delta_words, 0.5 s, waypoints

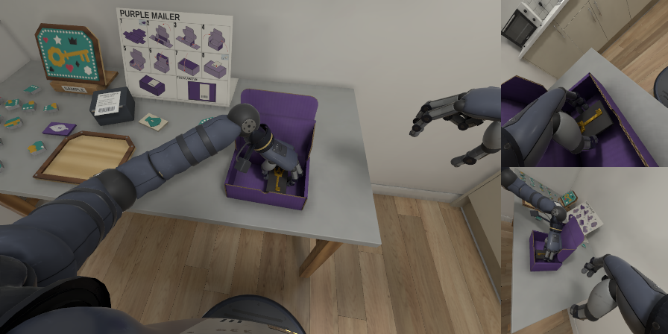R 330 307 271, -11 99 13, -63 -17 76, 65, tips 15 7 124, 23 86 125, 6 87 125, -10 41 66, -21 39 60. L 81 555 360, -2 100 5, -98 -3 19, 51, tips 15 -11 124, 24 -77 126, 6 -77 125, -10 -42 58, -22 -41 53. Base. Camera 602, 0 81 58, 100 0 0

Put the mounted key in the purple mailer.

R right 0 close 1t500500500i500500500m500500500r500500501l501500500 L down 27 away 1 tipaway 0 close 15t500492500i499503499m500504500r500501500l500500500 B500500500
